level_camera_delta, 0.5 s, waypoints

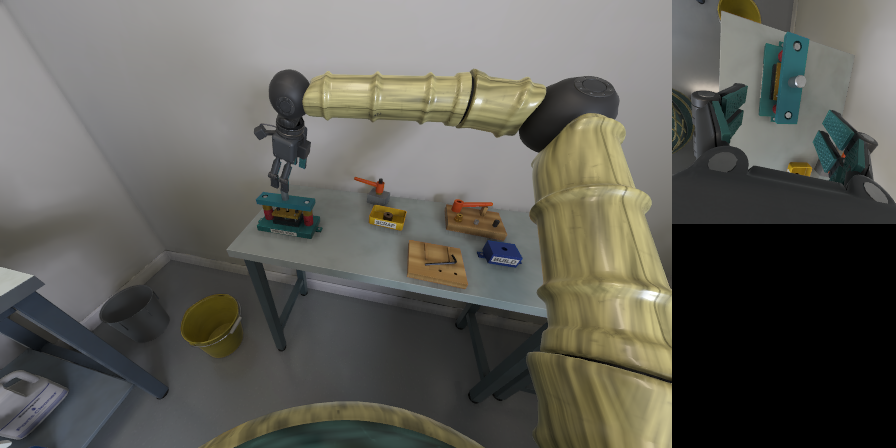R -134 287 596, -19 92 35, 38 -26 89, 95. Camera 1384, 0 62 79, 100 0 0

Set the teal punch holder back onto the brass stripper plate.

R512490480506503505517
